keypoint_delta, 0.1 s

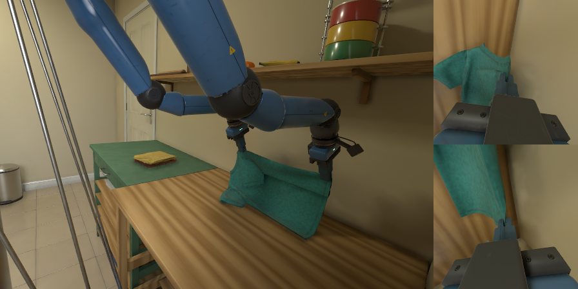R 371 204 618, 34 90 27, 71 -43 56, 3. L 136 203 918, 35 90 27, 71 -44 55, 4. Base. Camera 397, 2 21 98, 100 -8 0

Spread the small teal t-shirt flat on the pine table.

R505501503508496505501499500 L504500504501501499507497505 B500500500
